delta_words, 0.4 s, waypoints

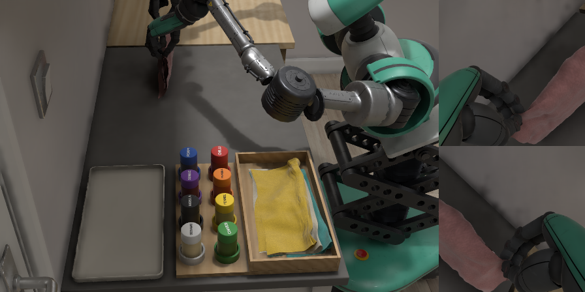R -149 739 1493, -8 100 -2, -97 -8 -24, 0, tips 16 44 122, 24 56 124, 6 55 124, -10 43 56, -22 42 51. L -137 737 1298, -7 100 1, 98 7 -19, 0, tips 16 -44 122, 24 -56 125, 6 -55 124, -10 -43 56, -22 -42 51. Base. Camera 863, 1 63 78, 100 -1 0

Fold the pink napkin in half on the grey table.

R right 26 down 18 away 1 tipleft 1t501508497i499495498m500495498r500500500l501499501 L right 26 down 18 away 2 tipleft 1t501491496i499506498m500504498r500500500l501500501 B500500500
